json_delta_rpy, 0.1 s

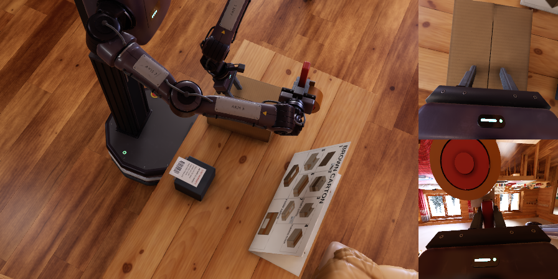R 651 -2 323, -4 96 -27, -100 -5 -5, 22. L 430 -12 119, 48 2 -88, 5 -100 0, 55. Base. Camera 665 -877 1624, -16 39 -91, 93 38 0

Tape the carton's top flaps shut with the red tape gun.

{"right": {"position": {"x": -0.1, "y": 1.5, "z": -0.4}, "rotation": {"roll": 0.2, "pitch": 0.3, "yaw": -0.2}, "grip": 0.00}}
